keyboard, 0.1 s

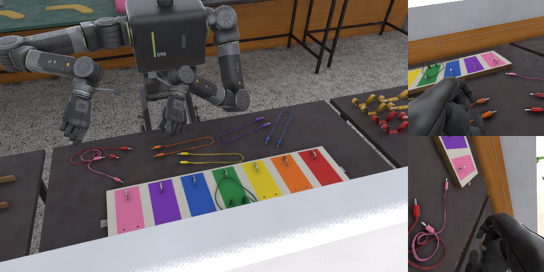R -420 645 747, -51 84 -17, 31 0 -95, 13, tips 17 27 106, 17 67 108, 7 44 74, -10 41 66, -21 39 59. L -155 702 828, -43 86 -29, -30 17 94, 13, tips 17 -27 106, 17 -67 108, 7 -44 74, -10 -40 66, -22 -39 59. Base. Camera 748, -1 65 76, 100 1 0

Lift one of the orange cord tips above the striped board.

R> x1 L> f1 x1
